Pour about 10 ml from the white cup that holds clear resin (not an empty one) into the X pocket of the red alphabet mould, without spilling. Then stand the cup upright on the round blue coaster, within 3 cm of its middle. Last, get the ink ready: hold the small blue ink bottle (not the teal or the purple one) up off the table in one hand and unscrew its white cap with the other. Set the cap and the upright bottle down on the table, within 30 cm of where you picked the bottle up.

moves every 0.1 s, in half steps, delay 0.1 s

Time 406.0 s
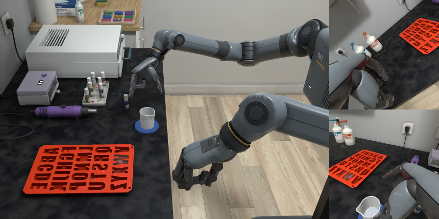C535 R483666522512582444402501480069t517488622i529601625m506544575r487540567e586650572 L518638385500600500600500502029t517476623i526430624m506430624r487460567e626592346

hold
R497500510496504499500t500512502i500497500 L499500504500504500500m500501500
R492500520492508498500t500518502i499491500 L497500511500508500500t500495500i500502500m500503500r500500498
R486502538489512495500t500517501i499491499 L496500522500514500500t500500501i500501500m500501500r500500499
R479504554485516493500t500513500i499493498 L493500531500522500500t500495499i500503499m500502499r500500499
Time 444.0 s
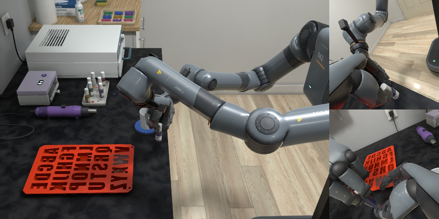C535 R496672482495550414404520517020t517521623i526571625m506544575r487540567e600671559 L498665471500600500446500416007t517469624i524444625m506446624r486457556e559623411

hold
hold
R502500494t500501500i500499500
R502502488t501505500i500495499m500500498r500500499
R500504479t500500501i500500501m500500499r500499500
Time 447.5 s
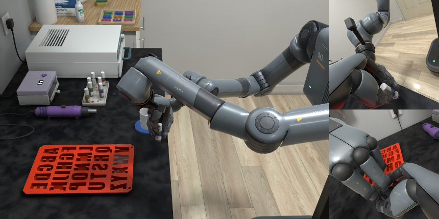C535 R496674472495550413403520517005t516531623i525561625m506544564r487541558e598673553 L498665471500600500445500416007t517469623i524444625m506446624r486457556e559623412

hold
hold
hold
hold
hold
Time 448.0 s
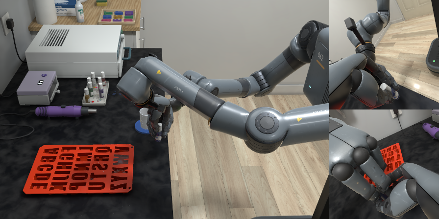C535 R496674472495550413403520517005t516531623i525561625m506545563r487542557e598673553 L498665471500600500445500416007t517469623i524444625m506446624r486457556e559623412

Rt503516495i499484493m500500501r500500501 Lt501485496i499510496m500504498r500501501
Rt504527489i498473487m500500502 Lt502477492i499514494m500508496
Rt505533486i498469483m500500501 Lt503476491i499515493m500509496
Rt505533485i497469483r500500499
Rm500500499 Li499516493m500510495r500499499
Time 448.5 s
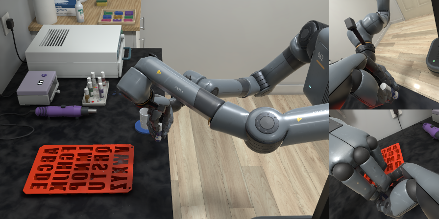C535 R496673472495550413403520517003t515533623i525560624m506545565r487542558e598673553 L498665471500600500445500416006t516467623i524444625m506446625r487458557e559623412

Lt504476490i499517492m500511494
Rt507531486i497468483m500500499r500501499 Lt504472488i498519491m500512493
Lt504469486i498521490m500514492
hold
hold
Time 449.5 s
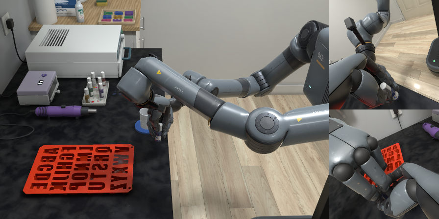C535 R496673472495550413403520517003t515533622i525560624m506545564r486543556e598673553 L498665471500600501445500416005t516466623i524444625m506446625r486457556e559623412

L500500494500400500500
Rt509530486i498467481 L500498494500398500500
L499500498501396498500m500516491
L498500499500402500500
R498500506500502500500t509528488 L499500498500438500500t512470486m500518490
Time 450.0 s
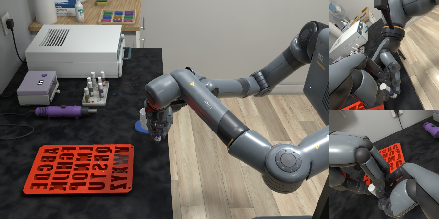C535 R496674471495550413403520516001t514536622i525562625m506545564r486543556e598673553 L497665471500600500530500404004t511465622i524445624m506444625r486457556e567633388

hold
R499500504 Lt515469486i499516492m500520489
hold
L497498495498494499500t516469486
L495498494498474499500
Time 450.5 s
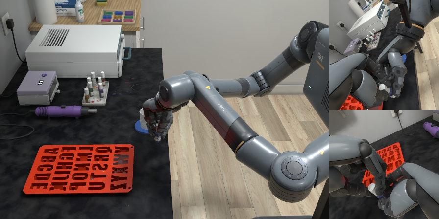C535 R496674472496550413404520517001t514536622i525562625m506545564r486543556e598673553 L497665471500600501554501416004t510466622i524448623m506443625r486457556e569634385

L492500491498458501500t516469485
L492500491498468501500
Rt509527488i497465480
Lt509468485i498519491m500516491
Lt504469486i498521490m500514492
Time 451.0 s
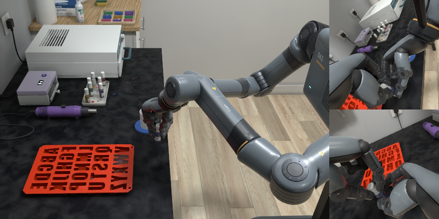C535 R496674472495550413404520517002t516535622i525562625m506545564r486543556e598673553 L496665470500600501570501429003t523465622i524444624m506448624r486457556e570635385

Lt499471487m500512493
Rt508526489i498468483 Lt497475489i498520491m500509495
Rt507520493i498473487 L504500499t495481493i499517493m500505497
Rt506516495i498477490 L506500500500494500500t494485495i499514494m500504498
Rt505514496i498480492 L506502502501472498500t494488496i499513495m500503498
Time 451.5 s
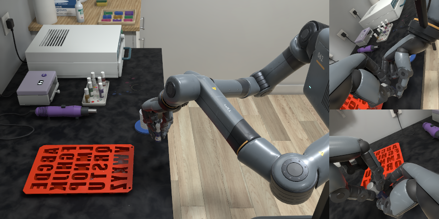C535 R496674472495550414404520517003t517534623i525561625m506545564r486543556e598673553 L496665470499600500570501429002t525464623i524444625m506449624r486457556e570635384

Rt505514496i498483493 L502502501499446498500t495489496i499512495m500503498
Rt505513496i499485494 L502502501498434499500t496490497i499511496m500504498
Rt504513496i499487495 L502504501498436499500t498490497i499509497m500504498
Rt504512496i499488495 L500504500498460499500t500490497i499507497m500505497
Rt504512497i499489496 L500502500t502490497i500506498
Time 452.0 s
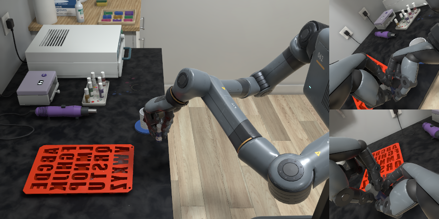C535 R496674472495550414404520517006t518530624i525560624m506545564r486543556e598673553 L497665470500600501594500467006t516468623i524446624m506444626r486457556e569638388

Rt503511497 Li500505498m500507497
Ri499490496 L502504499500500500500m500506497
Rt503511497 Lt502491497
Lt501493498i500504499m500504498
Lt500497500i500501500m500501500
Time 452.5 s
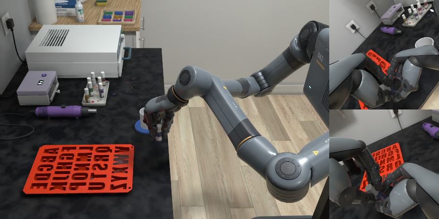C535 R496674472495550413404520517006t518530624i525560624m506545564r486543556e598673553 L497664470500600501596500473007t517469623i524446624m506445625r486457556e569638389

Ri499491497 Lt499500500i500499500m500499500
Lt500501500i500499500m500499500
Lt500502500i500498500m500498500
Lt501502500i500497500m500498500
Lt500505500i501492500m500493500r500501502
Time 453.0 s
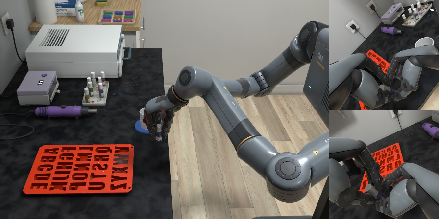C535 R496674472495550413404520517006t518530624i525560624m506545564r486543556e598673553 L497665470500600500596500473011t516471624i524444624m506442625r486457556e569639389

Lt500506500i501487500m500488499r500501505
L500500500t500503500i501487500m500490499r500501505
Lt501500500i501493500m500496499r500501505
Rt501511497 Lt500499500i500500501r500501505
Lt500499500m500501500r500501504
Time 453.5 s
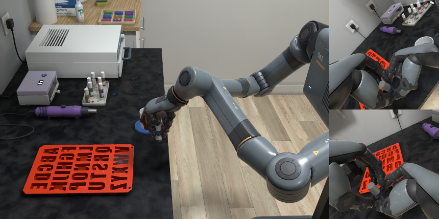C535 R496673472495550413404520517006t519530624i525560624m506545564r486543556e598673553 L497665470500600500596500473028t517475624i526430624m506431624r487458562e569639389

Li500502500r500501503
hold
hold
Lr500500501
hold
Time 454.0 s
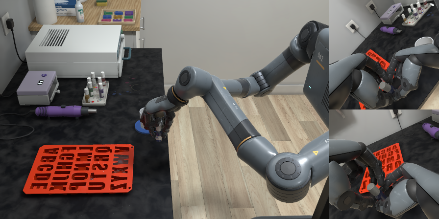C535 R496674472495550413404520517006t518530624i525560624m506545564r486543556e598673553 L497665470500600500596500473026t517474624i525432624m506432624r487460566e569639389

L500498500500522500500
L502498501500564500500
L502496499500592500500
L501494498502602501500
L500494500502602501500
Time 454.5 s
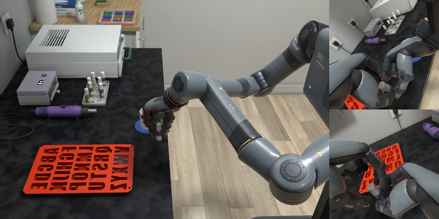C535 R496674472495550413404520517006t518530624i525560624m506545564r486543556e598673553 L497665470500600499578499437026t517474624i525432624m506432624r487460567e570636385

L499496502502602501500
L501496504502602499500
L503496505502604499500
L503496503502604501500
L502498501502602501500
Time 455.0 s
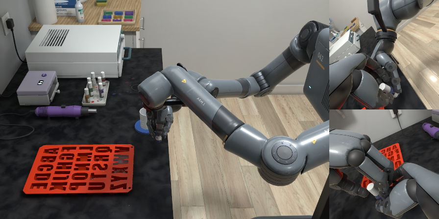C535 R496674472495550413404520517006t518530624i525560624m506545564r486543556e598673553 L497665471499600500483500401026t517474624i525432624m506432624r487460567e561627400

Rt501510497i499491497 L504498501501580498500
L505498504499540498500
L502498501498510499500
hold
Lt500495500i500504500m500504500
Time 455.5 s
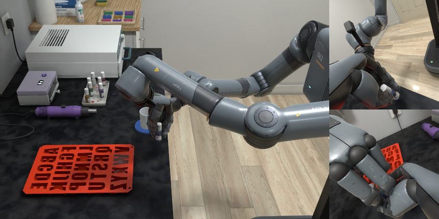C535 R496674472495550413404520517005t517531623i525560624m506545564r486543556e598673553 L498664471500600501441501419026t517474624i525432624m506433624r487460567e558621413

hold
Lt500495500i500504500m500504500
Lt500495500i500504500m500504500
Li500504500m500504500
Lt500500499i500505500m500504500
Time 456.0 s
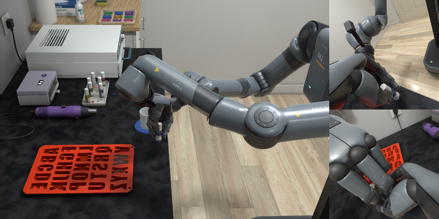C535 R496674472495550413404520517005t516531623i525560624m506545564r486543556e598673553 L498664471500600500441500419015t517469624i525437625m506437624r487460567e558621413

Lt500501500i500505500m500504500
Li500505500m500504500
Li500505500m500505500
Li499505500m500505500
Lt500496499i500501499m500500499
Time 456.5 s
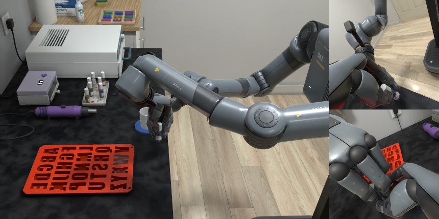C535 R496674472495550413404520517005t516531623i525560624m506545564r486543556e598673553 L498664471500600500441500419010t517470624i524444625m506444625r487460567e558621413

Lt501490497i500502498m500501498r500500498
Lt501485496i500504498m500503498r500500497
Lt501485496i500506498m500505498
L500500500500478500500t501487497m500506498r500500497
L498500499500436500500i499508498m500507497r500500497
